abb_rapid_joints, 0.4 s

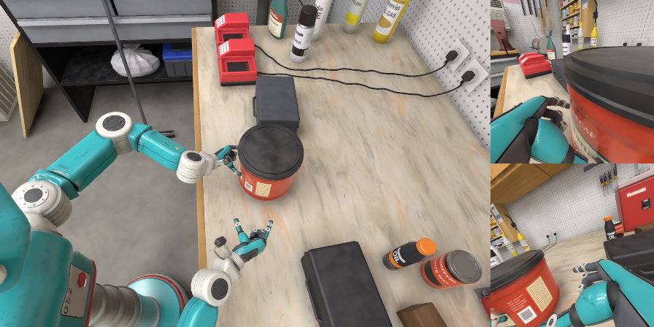R joints 85 20 -83 84 -151 26 -47, 467 93 129, 15 95 -29, 99 -16 0, 47, tips 10 -8 81, 10 69 82, 4 29 49, -7 26 44, -14 26 39. L joints 85 64 -85 102 27 -73 146, 462 289 74, 75 -15 -65, -19 -98 0, 47, tips 10 8 80, 10 -70 80, 4 -28 49, -6 -27 43, -14 -26 39. Torso joints 356. Camera 397 -106 714, 10 52 -85, 99 -12 4
T_ROB_R: MoveAbsJ [84.8,20.1,-82.7,84.3,-151.5,26.0,-46.6], vmax, fine, tool0;
T_ROB_R: g_MoveTo 47.0;
T_ROB_R: Set_thumb [10.0,-7.8,81.2];
T_ROB_R: Set_index [10.0,69.3,81.8];
T_ROB_R: Set_middle [3.9,28.9,49.2];
T_ROB_R: Set_ring [-6.6,26.1,44.1];
T_ROB_R: Set_little [-14.4,25.9,39.2];
T_ROB_L: MoveAbsJ [85.3,64.1,-85.5,102.3,26.6,-72.6,146.2], vmax, fine, tool0;
T_ROB_L: g_MoveTo 46.8;
T_ROB_L: Set_thumb [9.8,7.7,79.5];
T_ROB_L: Set_index [9.8,-69.6,80.0];
T_ROB_L: Set_middle [4.3,-28.5,48.7];
T_ROB_L: Set_ring [-6.4,-27.0,43.2];
T_ROB_L: Set_little [-13.7,-25.9,38.9];
Set_torso [355.7];

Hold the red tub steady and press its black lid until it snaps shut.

T_ROB_R: MoveAbsJ [84.8,20.1,-82.7,84.4,-151.5,26.1,-46.6], vmax, fine, tool0;
T_ROB_R: g_MoveTo 46.5;
T_ROB_R: Set_thumb [9.9,-8.0,81.8];
T_ROB_R: Set_index [10.0,69.3,82.2];
T_ROB_R: Set_middle [4.4,29.1,49.0];
T_ROB_R: Set_ring [-6.6,26.1,44.0];
T_ROB_R: Set_little [-14.3,25.9,39.2];
T_ROB_L: MoveAbsJ [85.6,54.3,-84.2,86.5,27.4,-68.0,141.9], vmax, fine, tool0;
T_ROB_L: g_MoveTo 46.0;
T_ROB_L: Set_thumb [10.1,7.2,80.3];
T_ROB_L: Set_index [9.7,-69.3,80.3];
T_ROB_L: Set_middle [4.3,-28.7,48.5];
T_ROB_L: Set_little [-14.0,-25.9,38.4];
